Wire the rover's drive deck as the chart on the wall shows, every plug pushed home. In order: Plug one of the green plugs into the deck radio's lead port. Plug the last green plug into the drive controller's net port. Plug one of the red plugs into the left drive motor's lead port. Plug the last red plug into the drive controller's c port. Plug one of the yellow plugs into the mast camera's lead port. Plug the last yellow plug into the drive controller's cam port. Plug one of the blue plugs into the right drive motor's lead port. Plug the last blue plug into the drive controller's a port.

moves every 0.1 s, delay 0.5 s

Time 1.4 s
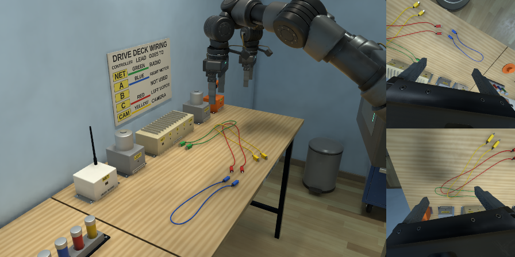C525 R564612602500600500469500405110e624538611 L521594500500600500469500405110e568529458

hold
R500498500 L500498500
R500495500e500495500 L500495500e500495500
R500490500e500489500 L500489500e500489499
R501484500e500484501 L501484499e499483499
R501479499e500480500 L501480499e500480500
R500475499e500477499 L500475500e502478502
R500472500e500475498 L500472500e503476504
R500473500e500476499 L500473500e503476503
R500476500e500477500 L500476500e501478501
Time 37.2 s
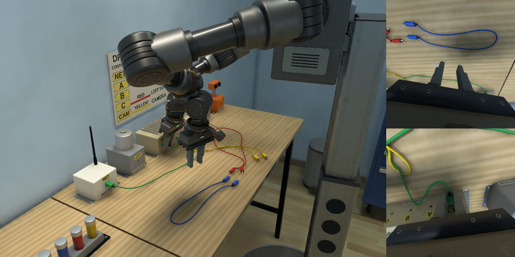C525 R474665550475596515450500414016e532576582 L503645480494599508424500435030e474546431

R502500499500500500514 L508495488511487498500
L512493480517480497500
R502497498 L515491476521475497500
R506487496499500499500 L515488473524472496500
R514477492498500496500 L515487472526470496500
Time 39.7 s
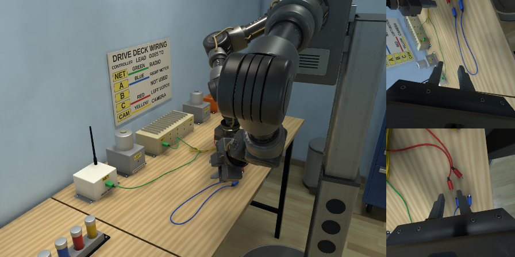C525 R537661512506599508581500442030e526566560 L516633453465568564506570429036e526542366

hold
L501500501
R501500500 L501500501
hold
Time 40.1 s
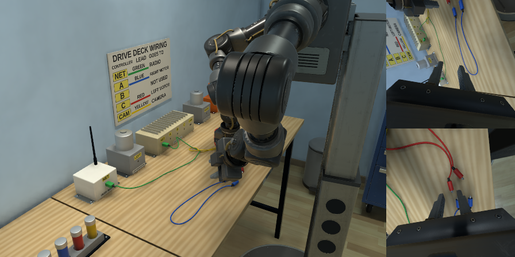C525 R537662512506599508582500442030e528567560 L516633453465568564506570429036e526542366

hold
hold
Re502505502
Re506514505
Re510521507
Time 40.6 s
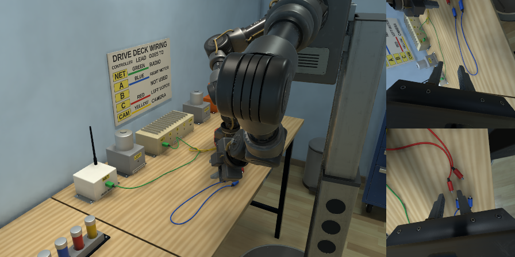C525 R537662512506599508582500442030e528567560 L516633453465568564506570429036e526542366

Re512522507
R500504500e512520504
R501513499500498500500e511517500
R501520499500496500500
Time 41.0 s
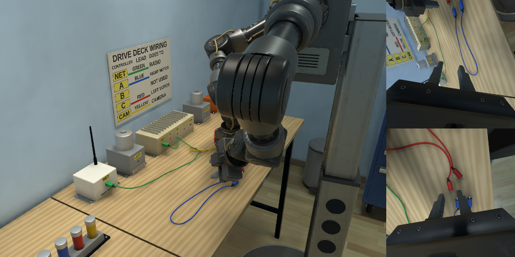C525 R538662512506599508582500442030e529570561 L516633453465568564506570429036e526542366

R501521499500496501500
R501519499
R500517499e508510498
R500513500e508510499
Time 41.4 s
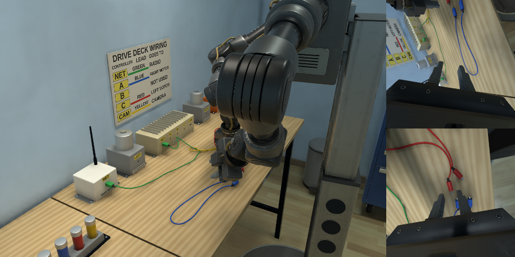C525 R538663512506599508582499442030e532576563 L516633453465568564506570429036e526542366

hold
hold
hold
hold
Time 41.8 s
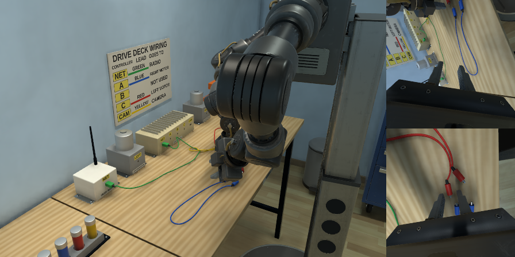C525 R538672511506599508584500446030e536582562 L516633453465568564506570429036e526542366

hold
R500500500
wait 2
R500500500500500500470
hold
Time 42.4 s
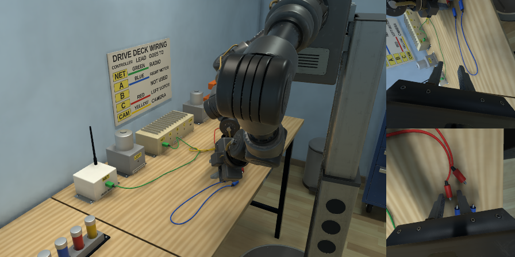C525 R538674512505600508584500446030e537583562 L516633453465568564506570429036e526542366

hold
hold
hold
hold
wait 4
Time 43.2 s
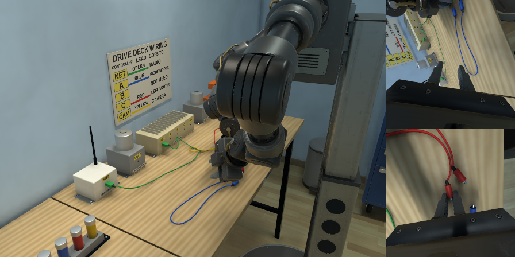C525 R538674512505600508584500446013e537583562 L516633453465568564506570429036e526542366

R500494500
R499482500e488483499
R496472501498503498500e479470506 L500501507
R488466503493509495500e474463522 L499503521
R480468506487516491500e480471541 L497505538
R471475508482521489500e491484555 L495507555
R467483510479524487500e502497558 L495508565e470555540
R464486510478526487500e511508556 L495509570e470558549
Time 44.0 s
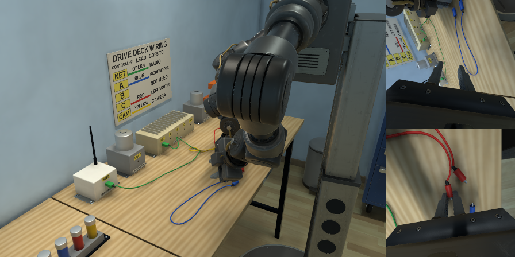C525 R537669511505600508584500446013e533577562 L516633453465568564506570429036e525543366

R464486509478527488500e516512548 L495509569e473554555
R464486508479527488500 L496509568e477549559
R465486508479525489500 L496508565e479541560
R467487508481523489500 L495509560e481531557
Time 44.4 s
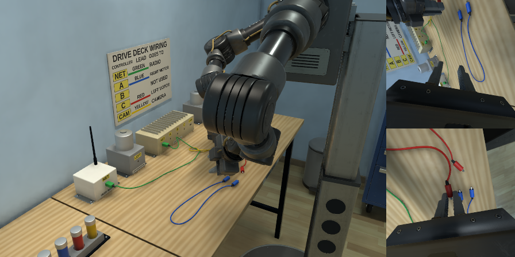C525 R531659513515599492572483432013e528570575 L515635466465568564506570429036e519554372

R471489507484520491500 L494510552e483521550
R478491505488515493500 L493513539e486511539
R487494503492509496500 L493515526
R494497500496504498500 L492516518
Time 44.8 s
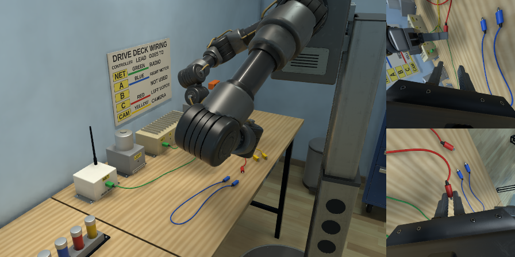C525 R514652517522585453534448422013e534574597 L513639498465568564506570429036e506580400

L494513512
hold
hold
L500500500
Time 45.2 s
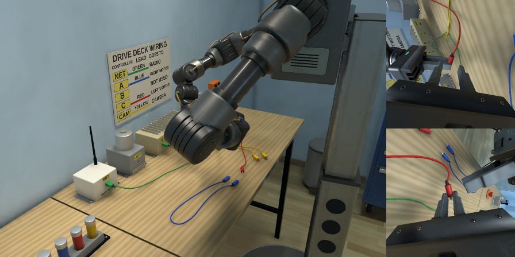C525 R504648519517571431507430429013e538577602 L510644517465568564506570429036e500586417

hold
hold
hold
hold
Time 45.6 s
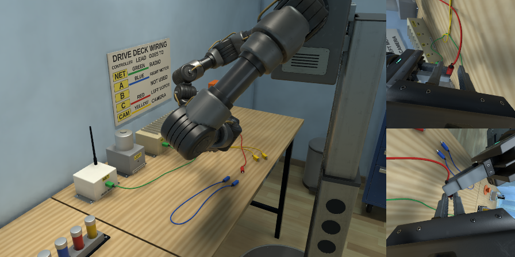C525 R503648519516569430505428431013e538577602 L508648522465568564506570429036e499587420

L500500500500500500464
hold
hold
hold
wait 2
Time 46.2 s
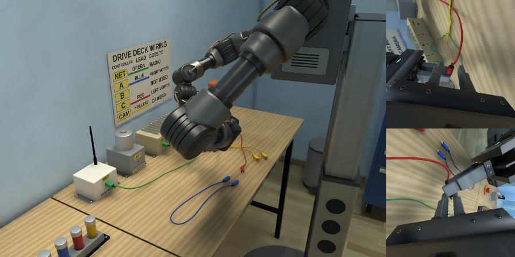C525 R503648519516569430505428431013e538577602 L508648522465568564506570429036e499587420

hold
hold
R500500500500500500517
hold
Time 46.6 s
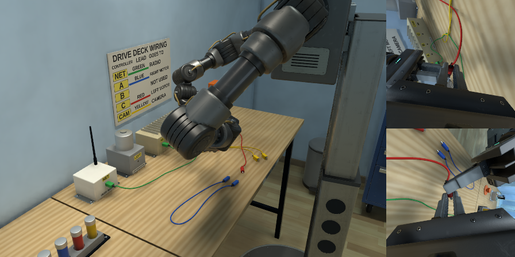C525 R503648519516569430505428431013e538577602 L508648521465568564506570429013e499587420

hold
hold
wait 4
R500498502
R498490510
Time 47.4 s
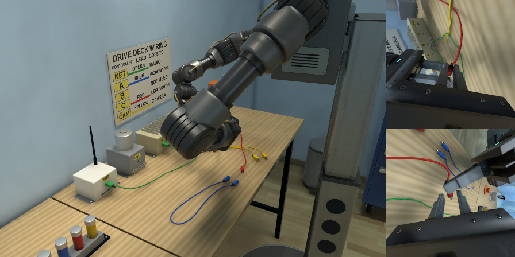C525 R503648519516569430505428431030e538577602 L508648522465568564506570429013e499587420

R498482521501500501500 L498500499498501500500
R505480536505501502500 L488503496493506502500
R515484545509501503500 L476506493486511503500e465462511
R525493549513501504500 L464510489480516505500e454446522
R531501548515500505500 L455511485475518505500e455442531
R535505549517500505500 L448512480471520506500e463447537
R537505551518500506500 L443512477468522507500e470453543
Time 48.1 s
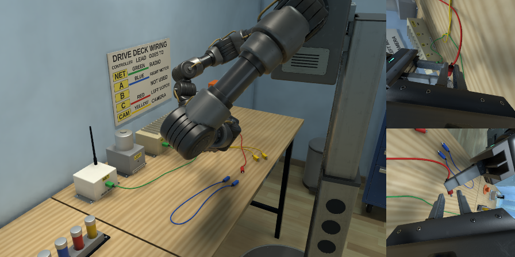C525 R502644523516570430506429430030e539575606 L508648521465569564506569428013e498586420

R539505552519500506500 L442513478469522507500e478463547
R539505553519500506500 L444513483471519506500e486474547
R539504554519501506500 L452514492479514504500e493487541
R538504554519501506500e519480526 L460515502487508503500
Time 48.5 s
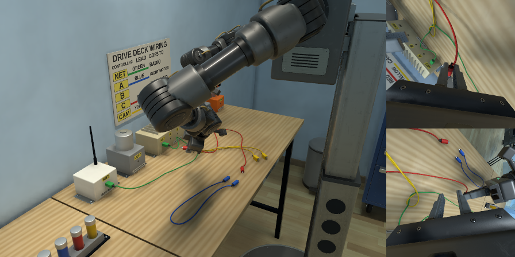C525 R513641544510583445509444418030e549570627 L492652517473583549482546413013e480564430

R537504550518501506500e515477523 L470517508494504501500
R534502547517500505500e511477518 L477516510
R527502536513500504500e509486512 L487510507
R519501526510500503500e504490508
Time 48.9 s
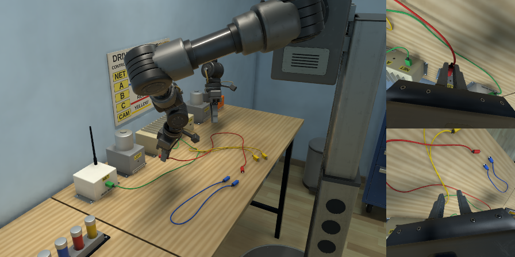C525 R528643566501595469513469406030e559566640 L470658509475595521454507411013e474553447

R511501515e501493503 L499500501
Re500497501
hold
hold
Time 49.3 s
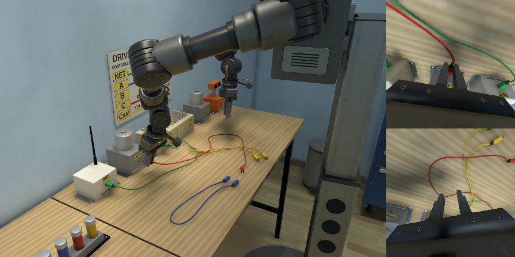C525 R541644584493599490513491401030e564559647 L459664511475596514450500414013e475555455

R500500500
hold
hold
L500500499
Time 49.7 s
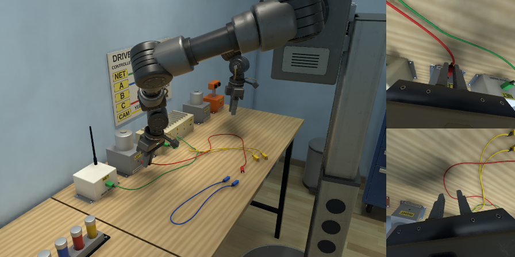C525 R546645591490600498513500401030e566556649 L458665512475596515450500414013e475556456

hold
L500500499
hold
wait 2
L499499501
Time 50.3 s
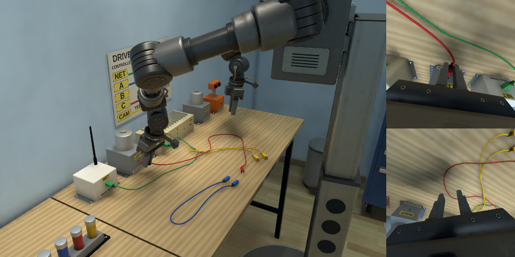C525 R546645591490600498513500401030e566556649 L457665512475596515450500414013e475556456

L497499502
L496500503
L495500503
L495500503
L494499503
L495500503
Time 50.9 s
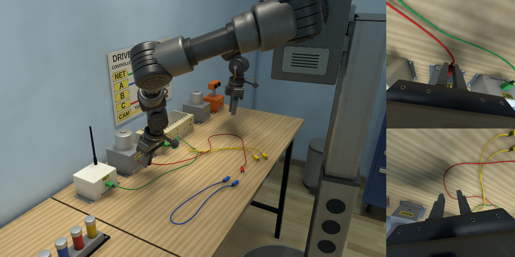C525 R546645591490600498513500401030e566556649 L457665512475596515450500414013e475556456

L494499504
L493499504
L492500505
L490500505
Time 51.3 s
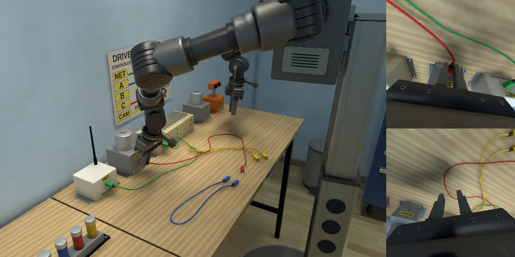C525 R546645591490600498513500401030e566556649 L455665513475596515449500414013e475556457

L489500506
L490500506
L499501501500500500500
L499500501501500501500
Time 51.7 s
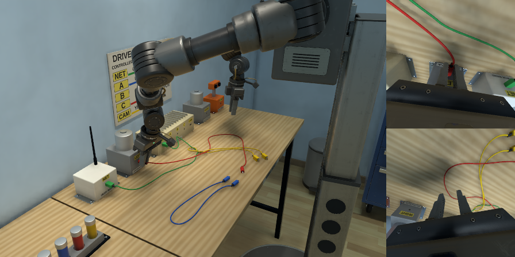C525 R546644591490600498513500401030e566556649 L454665514476596514449500414013e475556458

hold
hold
hold
L498500501
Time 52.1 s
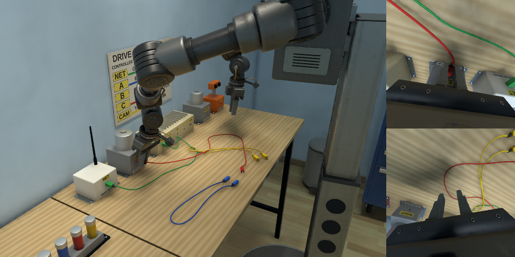C525 R547644591490600498513500401030e566556649 L453665515476596514449500414013e476556459

hold
L499499501501500502500
L501499500
hold
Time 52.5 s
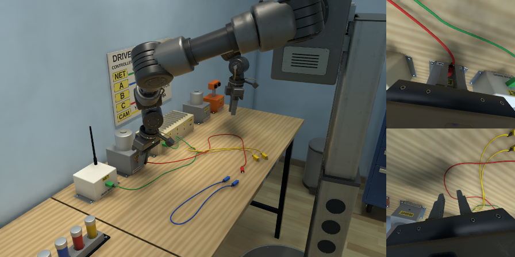C525 R546644591490600498513500401030e566556649 L453665515476596514449500414013e475556459

hold
hold
hold
R501501485499492501500 L501499499500500500517
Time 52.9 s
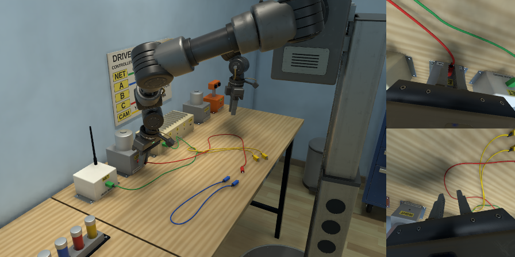C525 R546645591491600498513500401030e566556649 L453665515475596515449500414013e475557458

R501503469499483502500
R501506450498474504500
R502507438498468505500e459515460 L502497499
R502507432498465505500e455514453 L505489497
R501507430497463505500e461517449 L511480493499500498500
R503508430496463504500 L524478484495500491500
